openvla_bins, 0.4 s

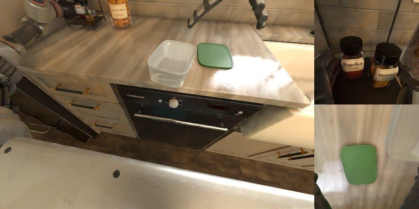R 208 -243 343, 0 57 82, -98 -14 10, 126, tips 0 -102 125, 23 102 128, 0 102 128, -23 102 128. L -427 -549 627, 35 -60 72, 93 30 -21, 115, tips 0 67 145, 23 -66 147, 0 -66 147, -23 -66 147. Base. Camera 271, 0 -57 -82

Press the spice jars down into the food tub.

128 128 128 128 128 128 255 128 128 128 128 128 128 128 128 128 128 128 128 129 127 128 128 129 130 206 128 125 128 128 131 128 128 131 128 128 131 128 128 128 128
